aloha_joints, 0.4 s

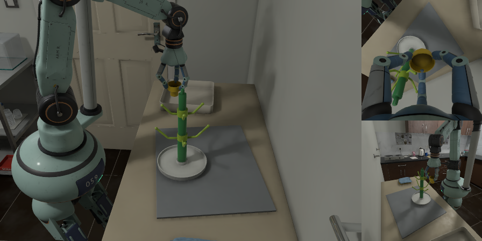R joints -51 3 110 -5 63 7, 251 308 301, -1 1 -100, 69 72 0, 46, tips 0 -30 145, 27 16 146, -27 17 146. Torso joints 284. Base. Camera 725 -580 818, -37 74 -56, 89 45 0
[-0.898, 0.050, 1.912, -0.096, 1.101, 0.131, 0.33, 0.000, -0.030, 0.145, 0.027, 0.016, 0.146, -0.027, 0.017, 0.146, 0.284, 0.000, 0.000, 0.000]

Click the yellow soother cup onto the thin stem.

[-0.776, -0.016, 1.756, -0.082, 1.317, -0.014, 0.22, 0.000, 0.001, 0.129, -0.011, -0.006, 0.120, 0.011, -0.006, 0.120, 0.284, 0.000, 0.000, 0.000]
